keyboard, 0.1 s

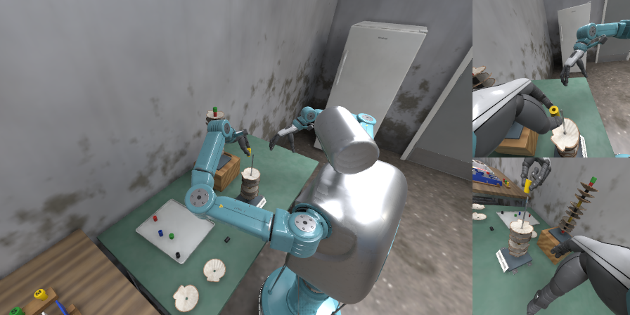R 272 663 938, -4 95 -30, -99 0 14, 96, tips 15 -13 123, 24 106 124, 7 106 125. L 75 570 782, 49 87 -8, -14 -1 -99, 4, tips 15 -33 124, 16 -60 125, 7 -45 63. Base. Camera 930, 2 61 79, 100 -4 0

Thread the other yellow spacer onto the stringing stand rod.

L> d6 w3 x4
